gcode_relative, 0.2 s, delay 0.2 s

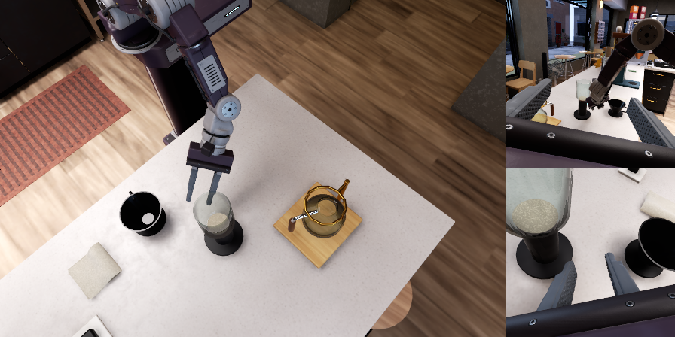R 506 -371 982, 22 -66 -72, -72 -61 33, 43. L 363 127 1297, 37 -93 -7, -92 -36 -17, 110. Camera 877 -487 1849, -34 29 -90, 70 71 -4

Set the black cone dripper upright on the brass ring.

T1 G91 G1 X-17.1 Y-17.5 Z4.1 A-0.6 B1.9 C-1.6 S46.2
